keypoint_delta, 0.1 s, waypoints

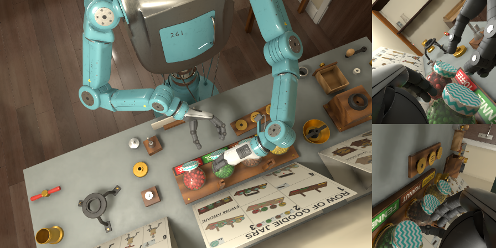R 34 889 267, 32 51 -80, 91 7 41, 68, tips 14 5 124, 21 89 126, 4 88 126. L 89 919 197, -23 97 -10, 89 25 39, 69, tips 15 -6 124, 21 -89 125, 5 -89 125. Base. Camera 1853, -5 94 35, 100 6 0

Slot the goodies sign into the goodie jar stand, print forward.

R469448484488540524504502503t501500500i500500500m500500500 L499495501506500499498498497t500500500i500500500m500500500 B500500500
